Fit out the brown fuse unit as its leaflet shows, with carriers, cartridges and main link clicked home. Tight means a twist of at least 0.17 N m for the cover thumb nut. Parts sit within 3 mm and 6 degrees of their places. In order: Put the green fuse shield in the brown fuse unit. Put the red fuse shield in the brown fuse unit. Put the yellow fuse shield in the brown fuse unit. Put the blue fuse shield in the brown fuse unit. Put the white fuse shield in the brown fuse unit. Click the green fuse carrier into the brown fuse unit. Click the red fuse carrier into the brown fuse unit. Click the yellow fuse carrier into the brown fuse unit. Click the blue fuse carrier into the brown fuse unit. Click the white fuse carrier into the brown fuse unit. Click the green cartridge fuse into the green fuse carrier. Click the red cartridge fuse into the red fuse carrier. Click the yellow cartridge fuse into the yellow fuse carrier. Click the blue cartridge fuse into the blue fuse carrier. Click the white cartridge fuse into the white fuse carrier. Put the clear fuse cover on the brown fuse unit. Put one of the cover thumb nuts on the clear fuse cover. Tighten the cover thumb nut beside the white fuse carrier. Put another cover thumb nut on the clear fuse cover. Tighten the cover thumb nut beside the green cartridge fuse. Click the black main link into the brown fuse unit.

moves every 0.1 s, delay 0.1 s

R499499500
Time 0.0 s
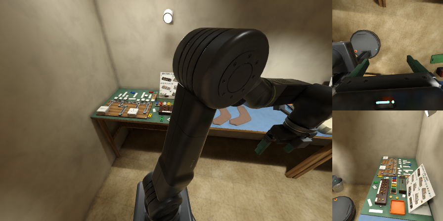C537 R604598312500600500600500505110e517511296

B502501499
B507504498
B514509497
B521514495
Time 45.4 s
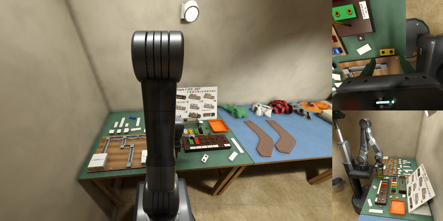C537 R513657349500600500502500400069e496513318

R500505500
hold
hold
R500500499
hold
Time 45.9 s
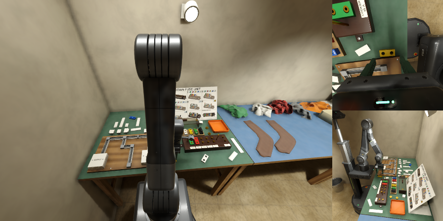C537 R513659349500600500502500400069e496514321

R500501500
R500508500
R501516501
R501525501500501500500
R501529501
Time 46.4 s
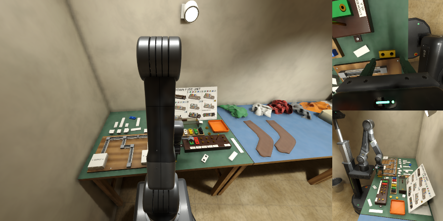C537 R514664350500600500502500400069e497518331

R501525500
R501516500
R500508499
R499504499
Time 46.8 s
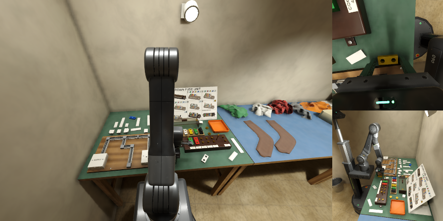C537 R514673350500600500501500400069e497524342

hold
R500500500
R500499500500501500483
hold
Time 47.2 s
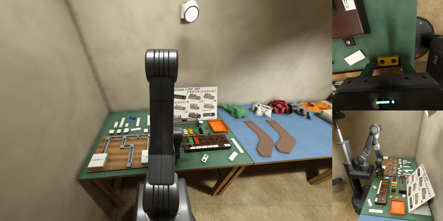C537 R514674350500600500501500400069e497524343

hold
hold
hold
R500500499500499500493
R500500499500500500504
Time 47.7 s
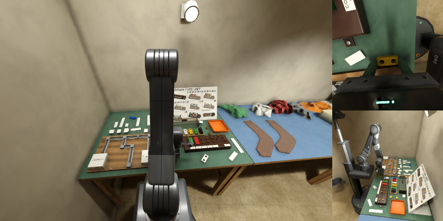C537 R514674350500600500501500400057e497524343

hold
hold
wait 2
R500491500
R501480500
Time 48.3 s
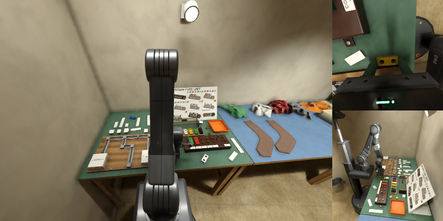C537 R514673350500600500500500400057e497523341

R502465500
R505454501
R510449504
R516451508500499500500
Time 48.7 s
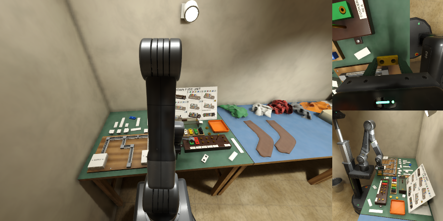C537 R515657351500600500500500400057e497513316

R526457514
R535466519
R542478523500499500500
R546489524500498500500
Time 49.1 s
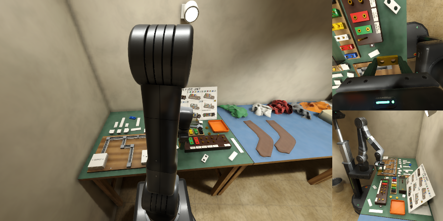C537 R528640357499600500501500400057e500510307

R547500525500498499500
R547507525500498499500
R547512525500498499500
R546516524500498499500
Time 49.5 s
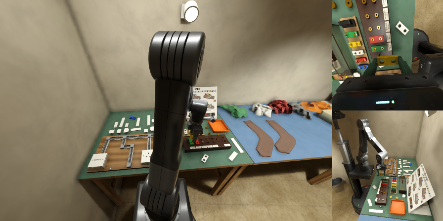C537 R548641367499600500504500400057e511515320

R540524521500498499500
R532532518
R519534511
R507530504
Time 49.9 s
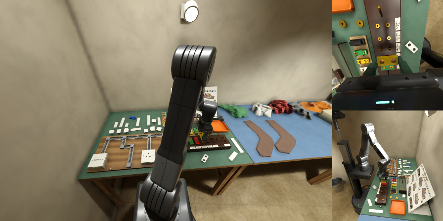C537 R564652376500600500507500400057e522524335

R500519500
R498509499
hold
hold
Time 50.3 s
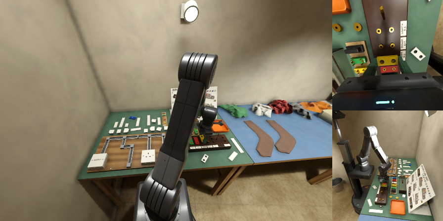C537 R565659376500600500507500400057e524526338

R499499499
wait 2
R499501499500499500500
R499503499
R499505499
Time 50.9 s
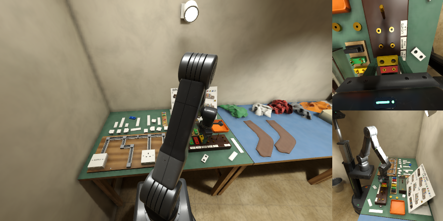C537 R565660376500600500507500400057e525527339

R499506499
R499506499
R499508500
R499505500
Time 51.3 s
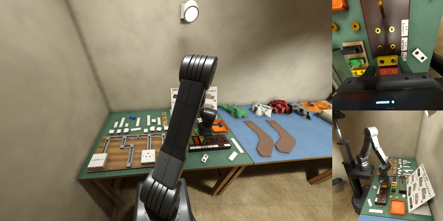C537 R565663376500600500507500400057e526528341

R499502500
hold
hold
R499500500500500500510
R499500500500500500509
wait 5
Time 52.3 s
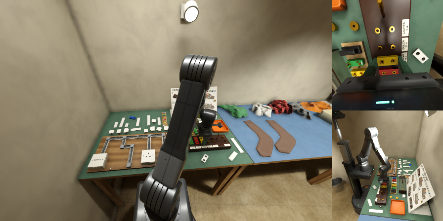C537 R565664376500600500507500400057e526528341

hold
hold
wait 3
R499490499
R497479500500500500503
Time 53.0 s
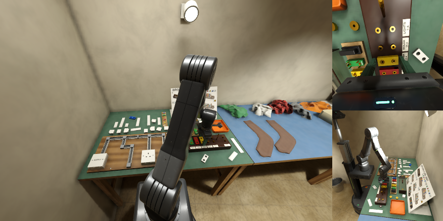C537 R565664376500600500507500400066e525528340

R488469505501498500500
R476467511500496500500
R462477518500492500500
R453491523500489500500
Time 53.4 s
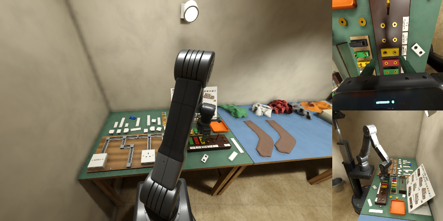C537 R558651380500600500512500401069e516522335

R449498525500488500500
R448500525500488500500
R448500525500487501500
R448500526500487501500
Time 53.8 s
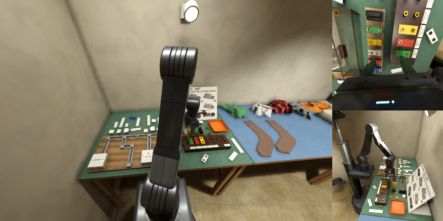C537 R537651391500600500529499404069e506522338

R448500526501487501500
R448500525501488500500
R449500525500488500500
R449500525500487501500
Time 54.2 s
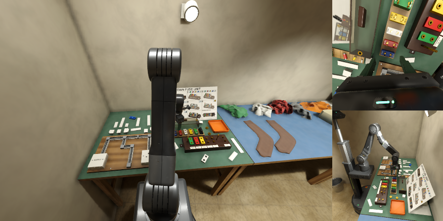C537 R515651402501600500547499411069e495525343

R449500525500487501500
R449500525501488501500
R449499525501488501500
R449500525500487500500
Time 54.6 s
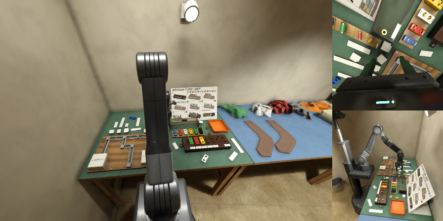C537 R493651414500600500562500422069e485529348

R449500525500487500500
R449500526500488501500
R450499525500488501500
R450500525501487500500
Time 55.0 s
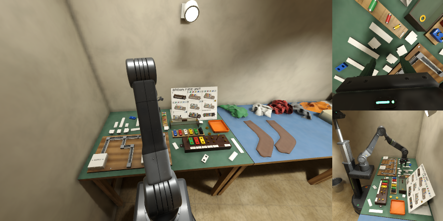C537 R472651426500600499576499435069e474535355

R449500525501487500500
R449500525500488501500
R450500526500488501500
R450500525500488501500
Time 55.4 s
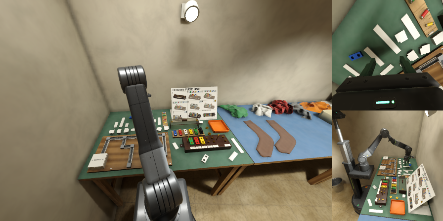C537 R450651437500600499587500450069e463545361

R450499525501487500500
R451500524501488500500
R460504520500490501500
R471509515500493501500
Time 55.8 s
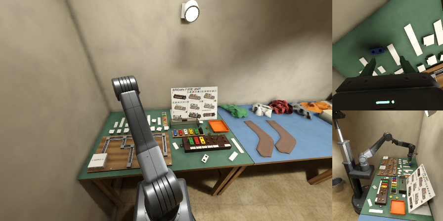C537 R429652448501600500594499466069e452559367

R485513508
R495514502
R501510500
R502505499
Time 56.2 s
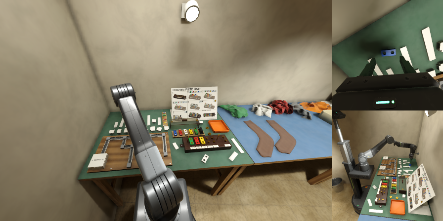C537 R423657451500600499596500471069e450565369

hold
hold
hold
R501499499500499500500
R501500499
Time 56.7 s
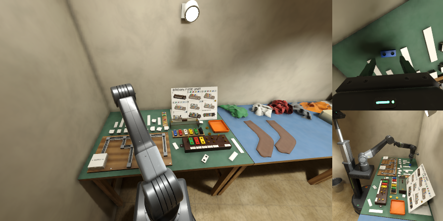C537 R423658451500600500596500471069e450565369

R501507499
R501516499
R501526498500499500500
R502530498
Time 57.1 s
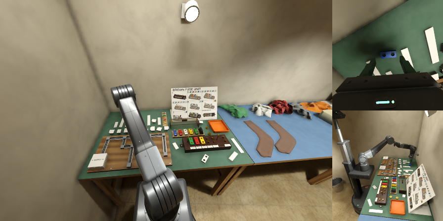C537 R423663451500600499596500472069e449568371

R502525498
R501516499
R501508499
R501503499
